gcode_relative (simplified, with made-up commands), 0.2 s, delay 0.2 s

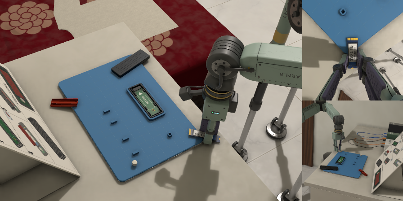R 601 38 780, 4 3 -100, -73 -68 -5, 21. Camera 1119 429 1628, -42 -50 -76, -79 61 3

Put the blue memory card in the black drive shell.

G91 G1 X8.2 Y-22.2 Z14.3 A1.0 B0.8 C-6.5 S16.4
